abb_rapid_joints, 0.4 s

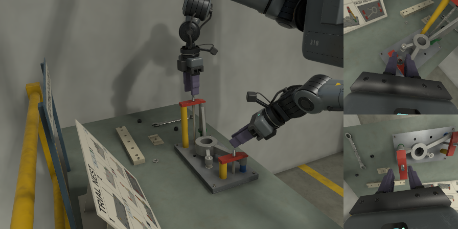R joints 119 37 -122 104 -72 19 150, 495 -223 246, 0 0 -100, -7 100 0, 38. L joints 74 45 -100 124 -25 -38 -86, 464 21 148, 53 -52 -67, -70 -71 0, 23. Torso joints 491. Camera 919 677 587, -32 -86 -40, -92 38 -6
T_ROB_R: MoveAbsJ [119.4,36.8,-121.6,103.9,-71.6,19.3,149.8], vmax, fine, tool0;
T_ROB_R: g_MoveTo 38.5;
T_ROB_L: MoveAbsJ [73.5,44.9,-99.7,123.7,-25.3,-38.4,-85.5], vmax, fine, tool0;
T_ROB_L: g_MoveTo 23.3;
Set_torso [491.5];

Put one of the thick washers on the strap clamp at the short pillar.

T_ROB_R: MoveAbsJ [122.8,39.0,-125.7,101.3,-71.7,21.5,120.6], vmax, fine, tool0;
T_ROB_L: MoveAbsJ [72.2,45.0,-100.4,122.8,-22.9,-38.5,-87.9], vmax, fine, tool0;
T_ROB_L: g_MoveTo 0.0;
